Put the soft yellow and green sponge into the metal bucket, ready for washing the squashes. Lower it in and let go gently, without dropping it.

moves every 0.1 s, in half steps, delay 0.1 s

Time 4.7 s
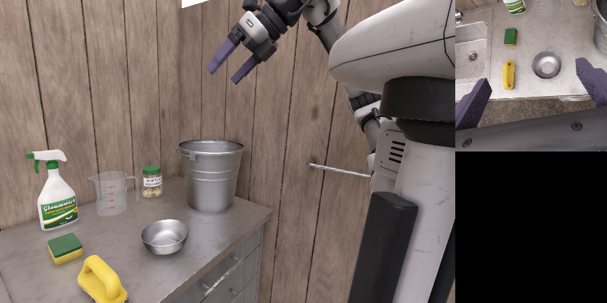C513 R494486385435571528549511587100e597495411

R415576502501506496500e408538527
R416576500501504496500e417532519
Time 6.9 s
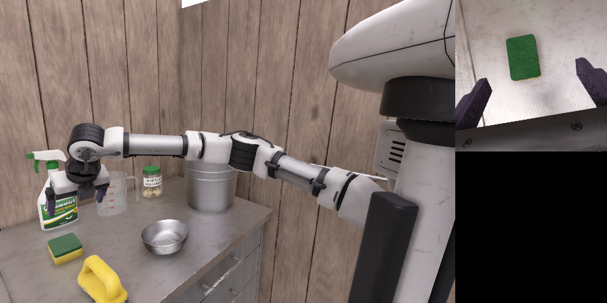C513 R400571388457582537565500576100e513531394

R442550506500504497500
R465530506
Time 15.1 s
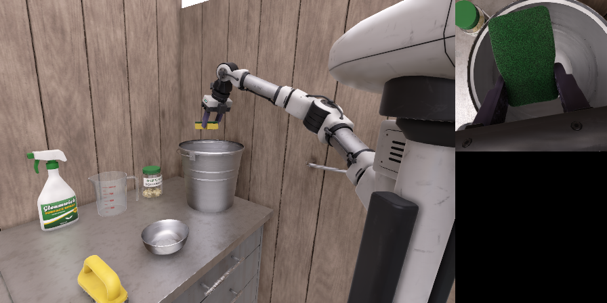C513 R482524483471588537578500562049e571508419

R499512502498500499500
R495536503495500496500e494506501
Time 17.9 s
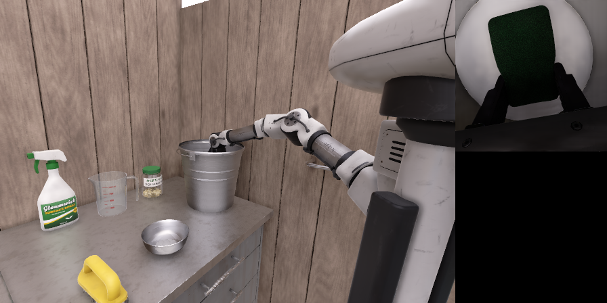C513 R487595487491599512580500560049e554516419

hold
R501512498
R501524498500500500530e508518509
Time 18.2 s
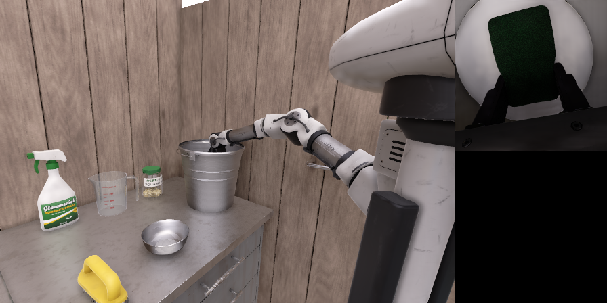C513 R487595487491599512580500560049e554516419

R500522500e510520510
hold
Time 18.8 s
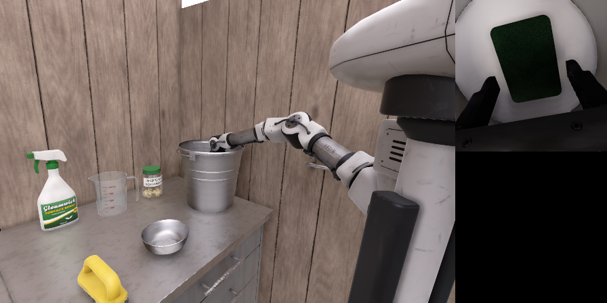C513 R487598487491599512580500560079e556519420

R500478497502500501500
R498454496505500504504e526480500
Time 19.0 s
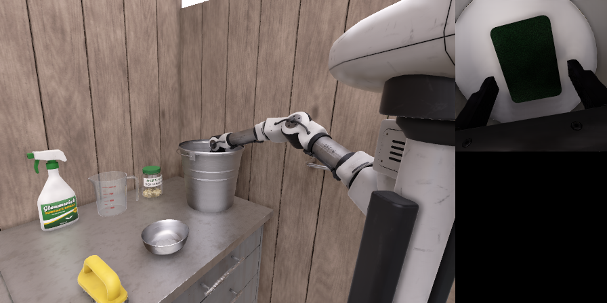C513 R487597487491599512580500560082e556519420

R498426496508500506500e543472500
R498408496509500507504e550472501
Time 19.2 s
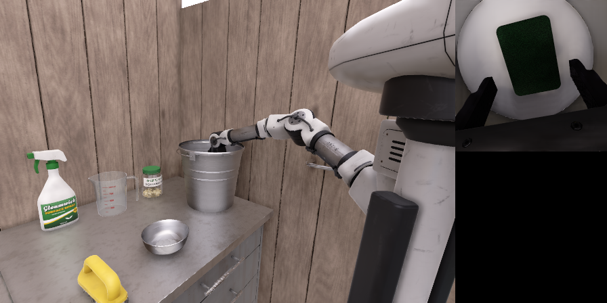C513 R487590486489598515580500560086e560515420

R498396496511500509500e550470501
R498394493511500509504e550478501
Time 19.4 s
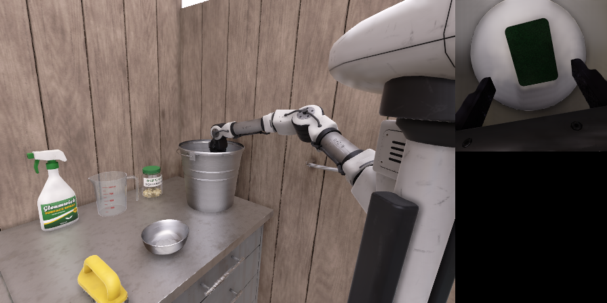C513 R487579486486597519580500560090e565512420

R499394494511500509500e544484502
R498394496511500509504e537490501
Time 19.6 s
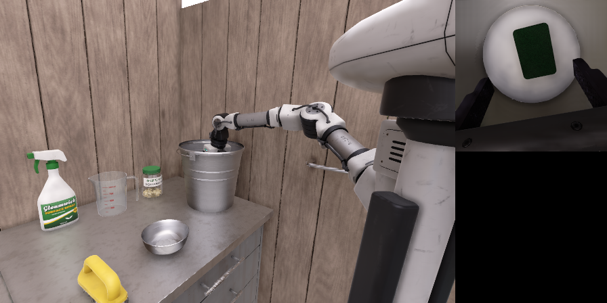C513 R487569485484596523580500560094e570510420

R498392496511500509500e530492501
R497392495511500509504e524498501
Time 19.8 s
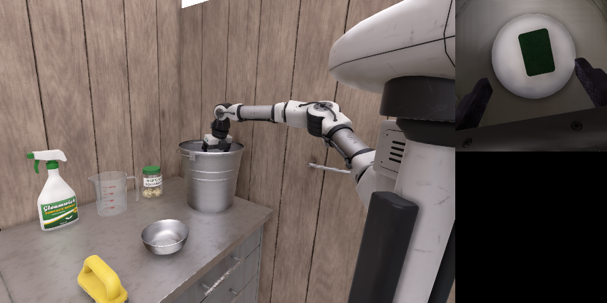C513 R487561485481595526580500560098e572510420

R498392493511500509500e518504504
R499394494511500509504e511508506
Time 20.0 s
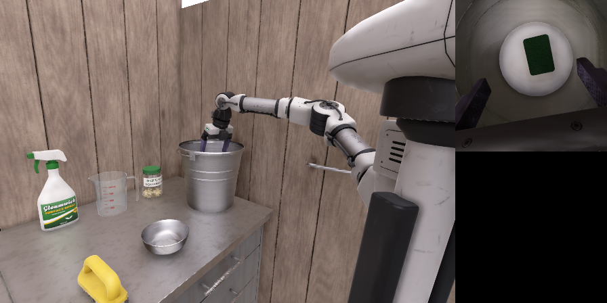C513 R487547483478593530580500560102e575509420

R498396496511500509500e502508504
R498400496509500507504e493506502
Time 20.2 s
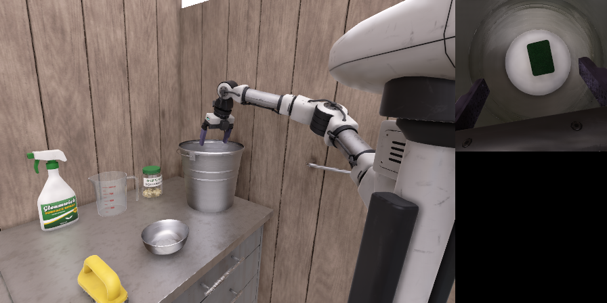C513 R487539483476591533580500560106e576510420

R498418496508500506500e491498498
R500438497506500505500e492494497
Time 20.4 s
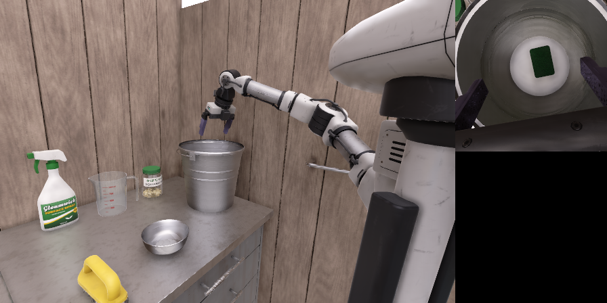C513 R487527482473589536580500560110e575510420

R498466499e494496498
hold
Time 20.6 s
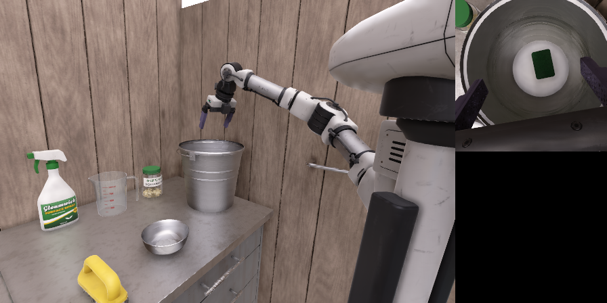C513 R487523482472588537580500560110e575510420

hold
hold
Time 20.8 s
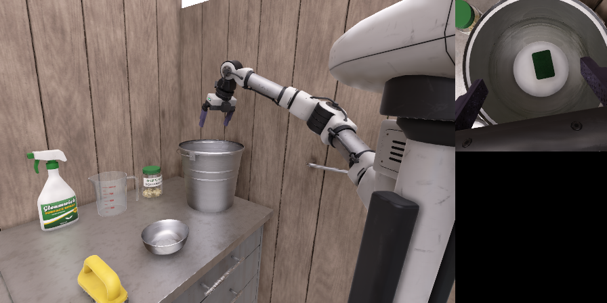C513 R486523482472588537580500560110e574510420

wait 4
R500498500
hold
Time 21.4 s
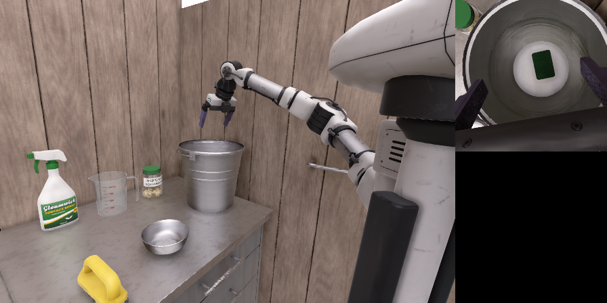C513 R486523482472588537580500560110e574510420

hold
hold
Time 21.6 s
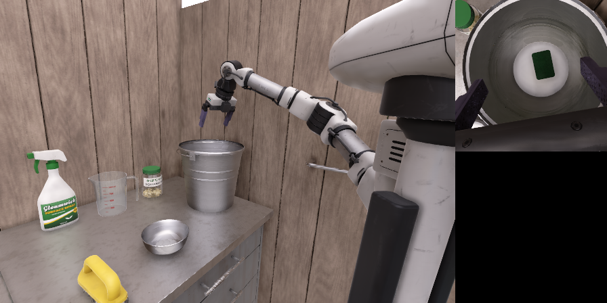C513 R486523482472588537580500560110e574510420

hold
hold
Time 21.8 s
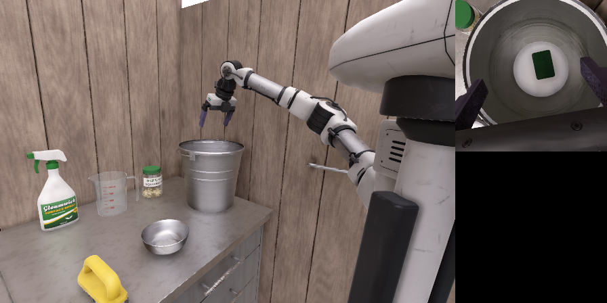C513 R486523482472588537580500560110e574510420

hold
hold
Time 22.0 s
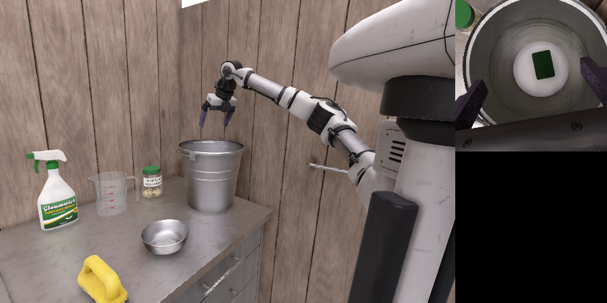C513 R486523482472588537580500560110e574510420

hold
hold
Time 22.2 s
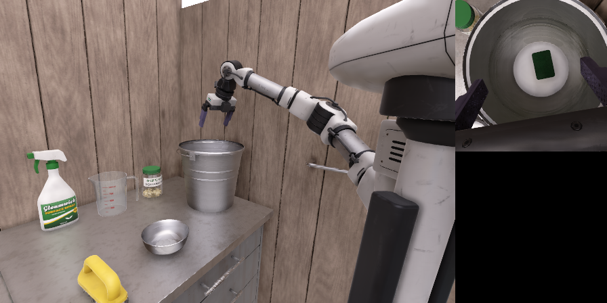C513 R486523482472588537580500560110e574510420

done
